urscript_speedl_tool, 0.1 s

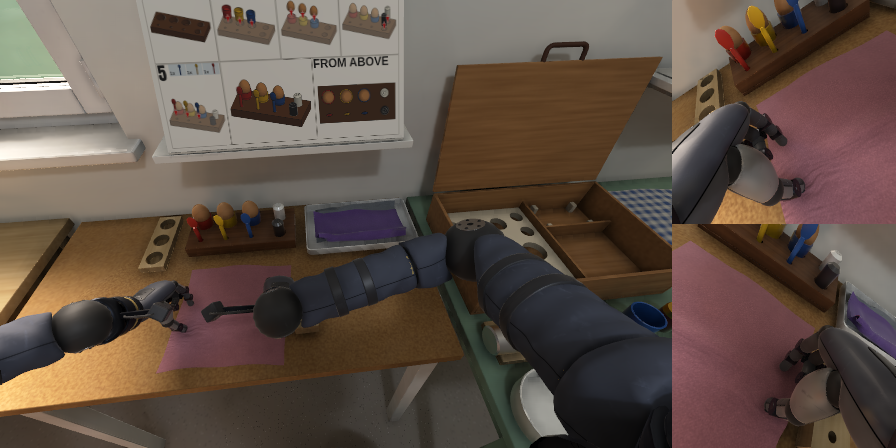R -134 601 314, -11 99 -1, -10 0 100, 20, tips 15 24 126, 16 75 126, 7 43 74, -10 41 66, -21 39 60. L -329 600 308, 18 98 4, 6 3 -100, 26, tips 15 -19 126, 15 -77 126, 6 -43 74, -10 -40 66, -21 -39 60. Base. Head -12 46. Camera 617, 0 72 70, 100 0 0

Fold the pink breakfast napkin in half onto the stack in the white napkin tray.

speedl(in_tool([0.000, 0.000, 0.000, 0.00, 0.00, 0.00]), a=5) # right
rq_move(240) # right
set_thumb([0.000, 0.000, 0.000]) # right
set_index([0.000, 0.000, 0.000]) # right
set_middle([0.000, 0.000, 0.000]) # right
set_ring([0.000, 0.000, 0.000]) # right
set_little([0.000, 0.000, 0.000]) # right
speedl(in_tool([0.000, 0.000, 0.000, 0.00, 0.00, 0.00]), a=5) # left
rq_move(225) # left
set_thumb([0.010, -0.133, -0.014]) # left
set_index([0.000, 0.000, 0.000]) # left
set_middle([0.000, 0.000, 0.000]) # left
set_ring([0.000, 0.000, 0.000]) # left
set_little([0.000, 0.000, 0.000]) # left
set_base([0.000, 0.000, 0.00])
set_head([0.00, 0.00])
